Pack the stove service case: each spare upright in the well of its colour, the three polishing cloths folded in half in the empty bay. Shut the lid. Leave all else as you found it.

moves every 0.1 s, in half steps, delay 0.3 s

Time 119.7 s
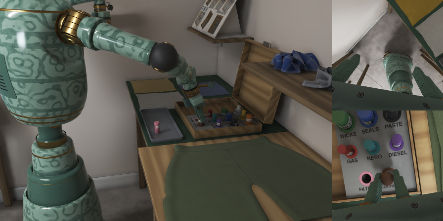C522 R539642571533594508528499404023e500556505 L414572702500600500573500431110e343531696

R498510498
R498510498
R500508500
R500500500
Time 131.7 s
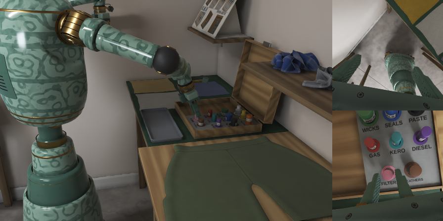C522 R534639584533594508529499404031e502560513 L414574701500600500568500427106e342533696

R436490534493470503503 L491534492500530500496
R437500541491466502500 L491534492500530500500
R437502541493466503500 L491534492500530500495
R435502540493466503500 L491536492500530500500
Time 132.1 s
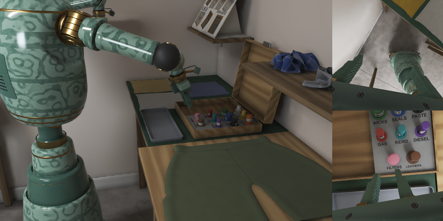C522 R524630587532594509535497407031e502557512 L413580699500600500553500415099e341538696

R435502540493466503500 L492536490500530500496
R435500540493466503500e504510544 L492534490500530500500
R435502540491464502503e505506546 L493534493500530500497
R435502538491464502500 L493534493500530500500
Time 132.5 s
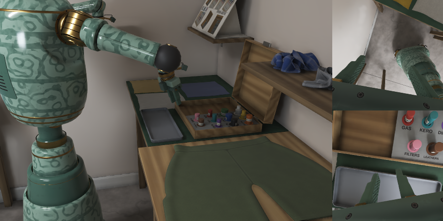C522 R510631596528595512558493419034e503560519 L411588698500600500533500406090e339543696

R435502538493466505500 L491536492500530500495
R435500538493466505500 L492534490500530498500
R435500540493466503500 L492534490500530500496
R435500540493466503500 L491536492500530500500
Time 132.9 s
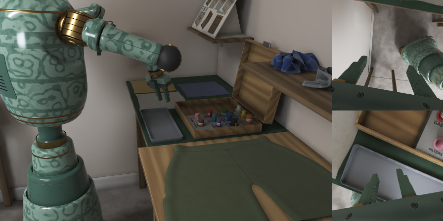C522 R495631605522597513579490439037e504563531 L409597696500600500508500400078e337550695

R437502539493466503503 L492536490500530500496
R435502538493466503500 L492534490500532500500
R435502538493466503500 L492534490500530500496
R437500539493466503500 L493534493500530500500
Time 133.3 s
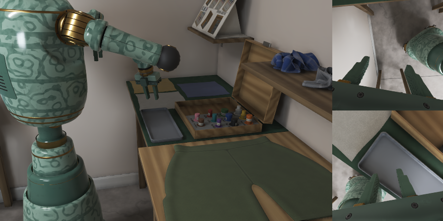C522 R483631613517598513590490458037e503565540 L408603694500600500489500401074e335554694

R435500538493466503500 L491534492502530500496
R438500537493466503500 L491534492500530500500
R435500538493466503503 L492536490500530500496
R435500538493466503500 L492534490500530500500
